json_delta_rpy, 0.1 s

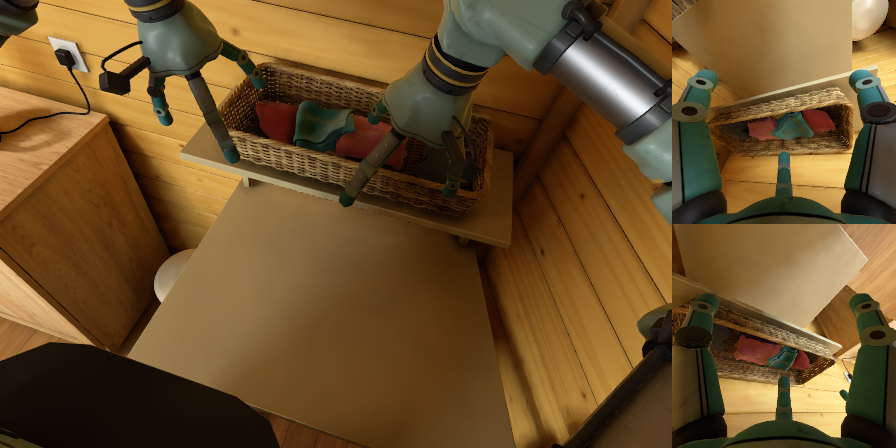R 502 -159 525, 10 21 -97, -4 98 20, 142, tips 0 -82 147, 71 41 146, -71 41 146. L 511 90 526, 14 -20 -97, -14 97 -22, 142, tips 0 82 146, 71 -41 146, -71 -41 146. Base. Camera 118 -174 874, 60 13 -79, 29 -95 7

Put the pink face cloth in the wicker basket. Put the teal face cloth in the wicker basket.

{"done": true}
